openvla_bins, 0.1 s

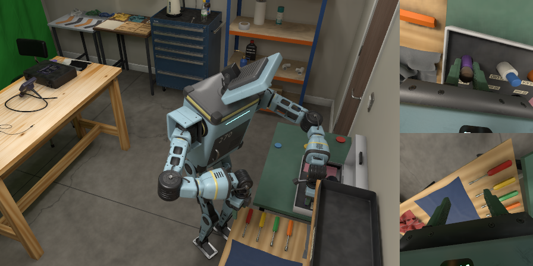R 183 361 1475, 1 78 63, 59 -51 62, 70. L 554 348 1643, 0 78 63, 36 -59 73, 24. Base. Camera 2192, 0 -77 -63

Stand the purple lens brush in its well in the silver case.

128 128 128 128 128 128 161 128 129 129 128 128 128 48 128 128 128
